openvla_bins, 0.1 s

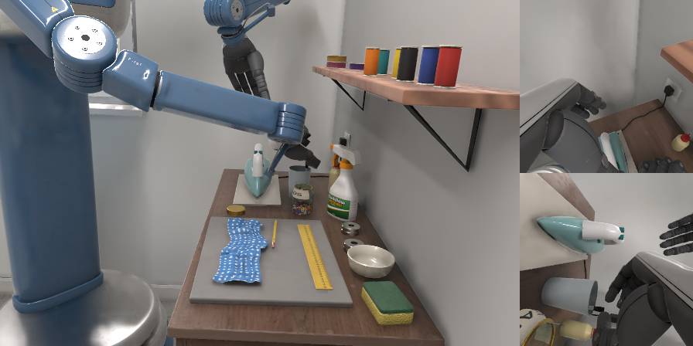R 138 -35 1155, 64 42 65, -54 -36 76, 8, tips 24 45 154, 25 88 157, 9 61 105, -14 57 94, -30 56 85. L 16 -217 1184, 36 92 15, 1 15 -99, 136, tips 21 15 175, 30 -148 177, 6 -149 178, -18 -150 173, -40 -147 146. Camera 401, 4 -96 -28

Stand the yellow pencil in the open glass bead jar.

125 120 122 129 130 129 16 128 128 128 128 128 128 128 128 128 128 128 128 128 128 128 128 128 128 128 128 128 255 128 128 128 128 128 128 128 128 128 128 128 128 128 128 128
